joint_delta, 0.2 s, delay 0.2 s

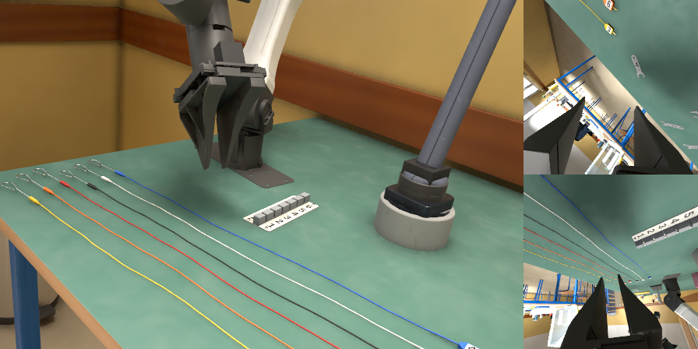R joints 26 -33 141 44 62 -45, 228 -158 85, 17 61 -77, -98 21 -4, 22. L joints -27 -37 142 35 61 16, 298 316 114, 71 -18 -68, -31 79 -54, 75. Camera 596 318 319, -64 -67 -38, -75 65 12

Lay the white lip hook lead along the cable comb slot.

R494514500486478529500
